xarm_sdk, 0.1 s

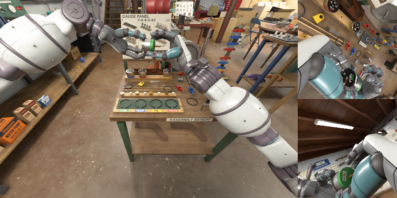R 752 -15 304, 24 97 1, 83 -21 52, 70, tips 22 13 153, 30 103 155, 6 103 155. L 763 26 301, -26 -97 1, -41 12 90, 50, tips 21 -22 153, 30 -92 155, 6 -92 154. Base. Head 0 43. Camera 263 0 448, 73 0 -68, 0 -100 0
right.set_servo_cartesian([752.2, -14.7, 303.8, 88.9, -58.7, 166.9])
right.set_gripper_position(500)
right.move_thumb(21.6, 12.8, 153.3)
right.move_index(29.7, 102.9, 155.0)
right.move_middle(6.0, 103.3, 154.6)
left.set_servo_cartesian([763.2, 26.5, 301.3, 89.7, -25.3, -14.9])
left.set_gripper_position(354)
left.move_thumb(21.3, -21.8, 153.1)
left.move_index(29.6, -91.5, 154.6)
left.move_middle(5.6, -92.1, 154.0)
base.move(0.0, 0.0, 0.0)
head.move(0.1, 43.0)

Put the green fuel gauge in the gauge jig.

right.set_servo_cartesian([751.8, -15.1, 303.9, 88.8, -58.7, 166.9])
right.set_gripper_position(483)
right.move_thumb(21.6, 14.8, 153.3)
right.move_index(29.8, 102.7, 155.0)
right.move_middle(6.0, 101.3, 154.6)
left.set_servo_cartesian([763.0, 26.3, 301.6, 89.6, -25.3, -14.9])
left.set_gripper_position(250)
left.move_thumb(23.4, -43.6, 149.1)
left.move_index(29.6, -76.6, 151.6)
left.move_middle(5.9, -84.5, 152.1)
base.move(0.2, -0.1, 0.0)
